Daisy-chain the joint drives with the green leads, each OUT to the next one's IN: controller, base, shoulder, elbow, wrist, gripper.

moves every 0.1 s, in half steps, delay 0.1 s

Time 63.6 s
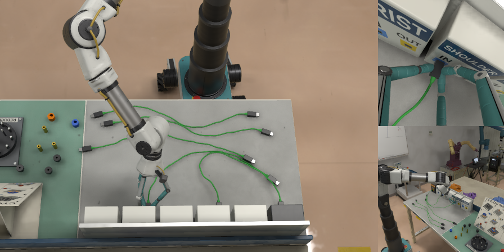C566 R484928367490582444401492506006t500479697i504503699m497503699e445808456

hold
Rt500502498i483490491m517489490
Rt500490500i504502500m495502500
Rt500487500i504502501m495502501
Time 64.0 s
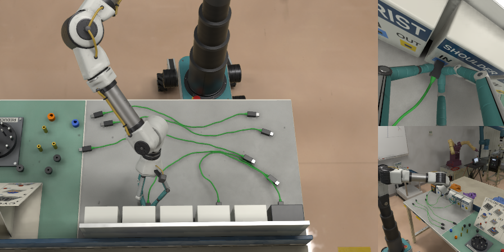C566 R484928367490582444400492506007t500478697i504502699m497502699e445808456

Rt500489501
Rt500499501
Rt500506501
hold
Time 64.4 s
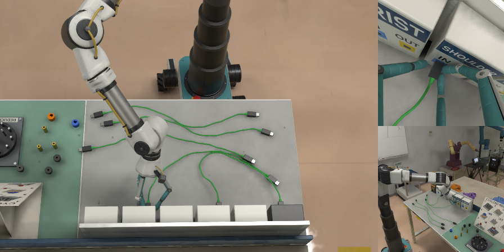C566 R484928366490582444400492506022t500465697i507504700m493504700e445808456

Rt500504500
hold
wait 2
R502478511501498497500
R504458521500496496500
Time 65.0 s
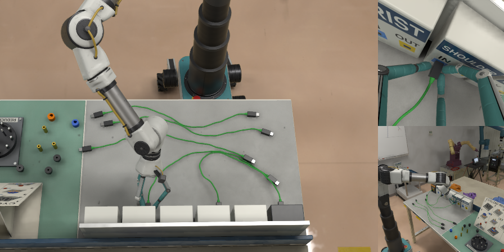C566 R484928366490582444400493506017t500473698i507504700m493504700e445808456

R520440539499486491500e451462531
R543436553499476487500e445460537
R582448552499468487500t500499501e473466517
R617468545500464493500t500498501e504484495
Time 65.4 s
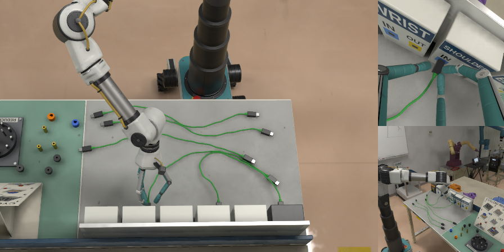C566 R487920371497582443400497500017t500473698i508504700m492504700e438803460

R641482537501462497500t500497502e534496474
R651488531500462500500t500498501e549502465
R652490532500462500500e554498462
R651490531500464500500t500499500e565502460
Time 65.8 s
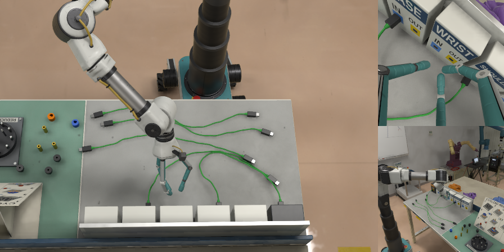C566 R508916377512582444402500479019t500470700i508504700m492504700e441801457

R651490531500464500500e567502460
R651490531500464500500e576500460
R651494531500462500500e577500461
R651494531500462500500e581500464
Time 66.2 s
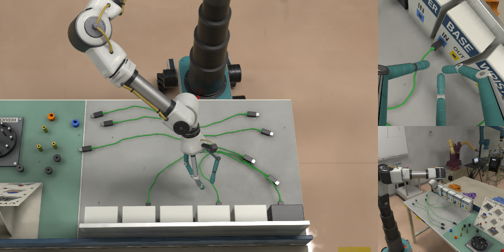C566 R534915382523582448409500460020t500469700i508504700m492504700e453801451

R650504529500462500500e591506465
R650514529499464498500e598514467
R647532528499466498500
R642546527499468498500
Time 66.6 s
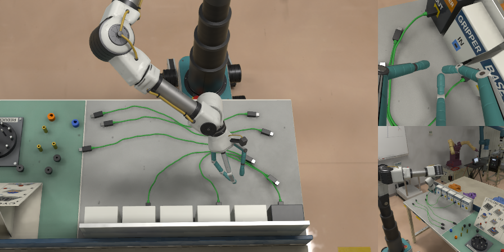C566 R556915387532582453418500443020t500469700i508504700m492504700e468801444

R629552526500470500500
R614554523500474500500
R589544518500480500500
R562534513499486498500
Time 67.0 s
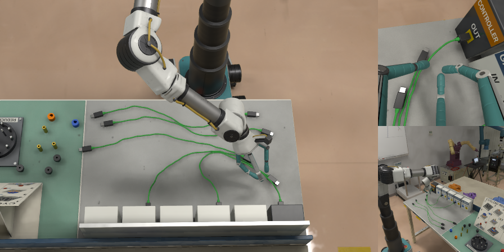C566 R581924392541582461431500428020t500469700i508504700m492504700e485808442

R536518508499492498500
hold
hold
hold
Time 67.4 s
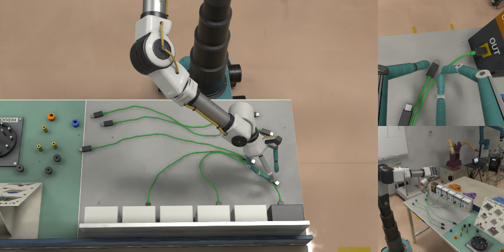C566 R589928393544582463435500424020t500469700i508504700m492504700e492812442

hold
hold
hold
R500498504
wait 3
R502512503
R502528503
R502540503
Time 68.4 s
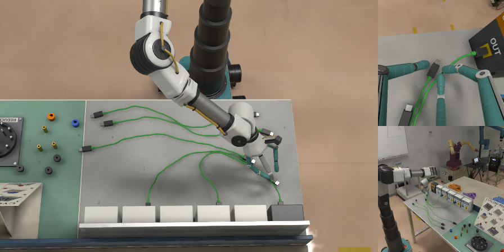C566 R589929393544582463435501424020t500469700i508504700m492504700e492813442

R501540502
R501534502498500501500e519524504
R501530502
hold
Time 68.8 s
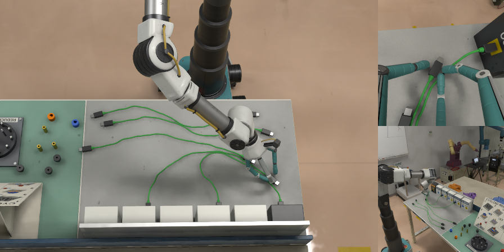C566 R590935393544582463435501424019t500469700i508504700m493504700e494817443

hold
hold
R502504503
hold
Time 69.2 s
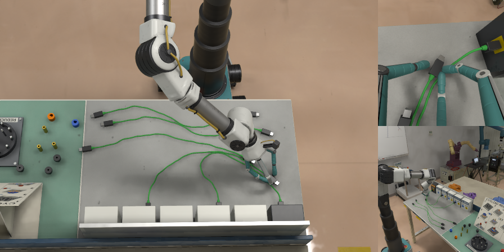C566 R589937393544582463435500424017t500469700i508504700m497503698e495818443

hold
Rt500505500i494497500m501498502
hold
R503502505t500505500i494497499m501498501
Rt500505500i491496498m502498501
Rt500507498i486494494m507495497
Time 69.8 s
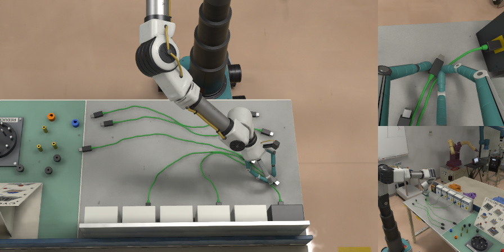C566 R589937393544582463435500424012t500473700i508503701m499502699e495818443

R503498505t500523493i468483483m525484486
R502482503t500537485i451474468m541475472
R498460504500502500500t500541482i447472462m546472466
R477432500500512500500t500539483m545473467
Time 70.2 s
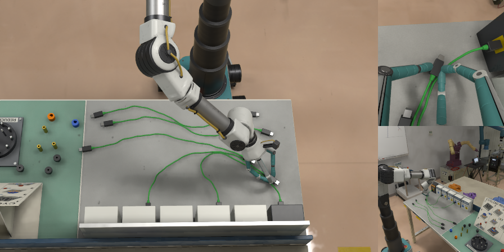C566 R589937393544582463435500424007t500477698i506501701m500501698e495818443

R448414497500524500500
R419410494500538500500
R395414490500548500500e411454504
R379432488500558500500e412466510
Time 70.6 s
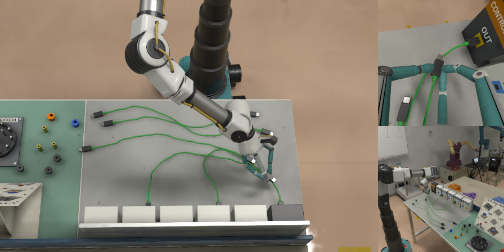C566 R582926392539582459427500431008t500480697i507502701m502503698e486811442

R368452485500562500500e415478515
R363476484500564500500e426494518
R362496482499566503500
R363516481499564506500
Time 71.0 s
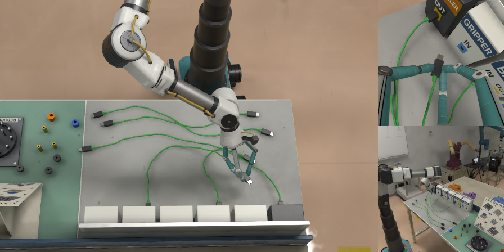C566 R563917389526582449411500455008t500480697i507502701m502503698e471806444

R370530477500562507500
R389538470500552507500
R412542461500542507500
R445536454499528506500
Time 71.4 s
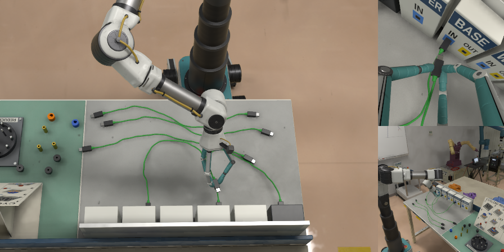C566 R537921385502583444400498493008t500480697i507502701m502503698e465810446

R475528452499516503500e527520495
R493518455499508503500
R499512461
R501508476
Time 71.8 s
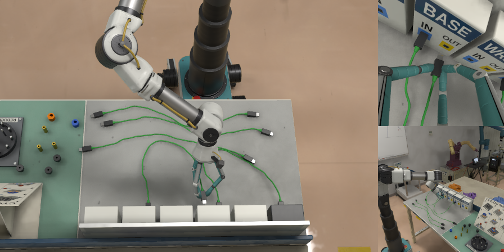C566 R529926377493582444400495505008t500480697i507502701m502503698e468813446

hold
hold
hold
hold
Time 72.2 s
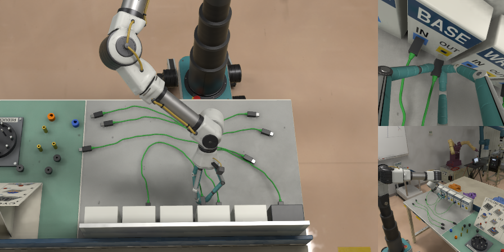C566 R529928373492582444400495506008t500480697i507502701m502503698e470814446

hold
R501498502496504498500
R503498501493508497500
R504498502491512496500
R506498501490514495500
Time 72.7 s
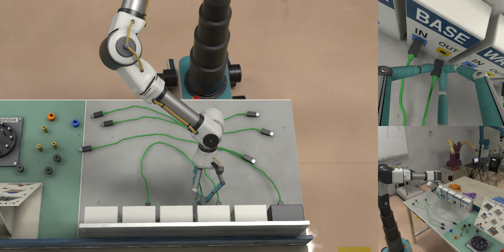C566 R529928373492581442400496509008t500480697i507502701m502503698e470815446

R504500502490514495500
R504500502490512495500
R503500501
R502498496
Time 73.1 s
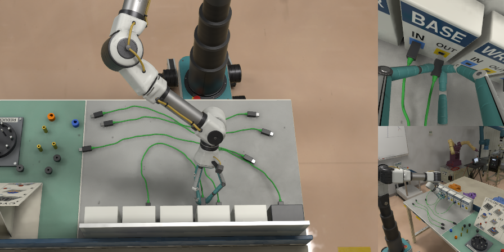C566 R529928373490578438401500516008t500480697i507502701m502503698e471817446

R504496491498502501500
R503496486
R503496482499500503500
R501496478499500506500
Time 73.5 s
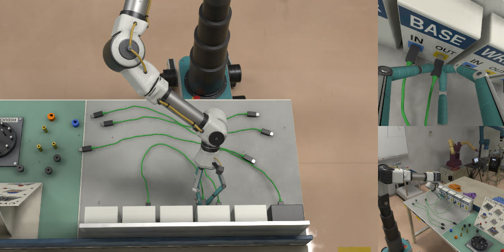C566 R529928371489578438402500517008t500480697i507502701m502503698e472817446

R501496476500500507500
R502496477499500510500
R502496480500500512500t500536485
R500496486498500513500
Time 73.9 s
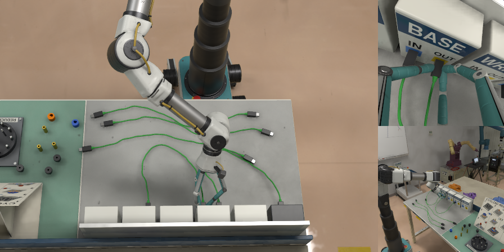C566 R530928368486577438402496517008t500480697i507502701m502504698e475818445

R499498491499500503500
R497498499497502492500
R497498502498502489500
hold
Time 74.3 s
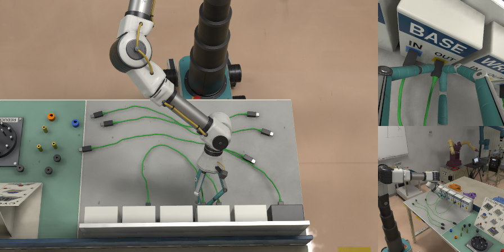C566 R530928368485577438402494517008t500480697i507503701m502504698e476818445

hold
hold
Rt500505498i473487486m515486491
Rt500486500i500502498m490501502
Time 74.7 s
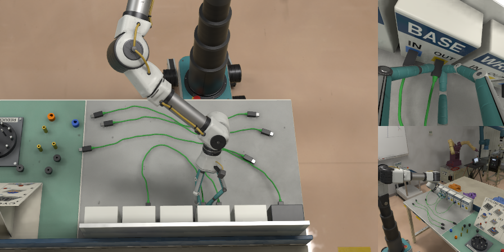C566 R529928368487577438402497517008t500480697i507502701m502503698e475818445

Rt500485500
Rt500485500
Rt500498501
Rt500506501m497500500
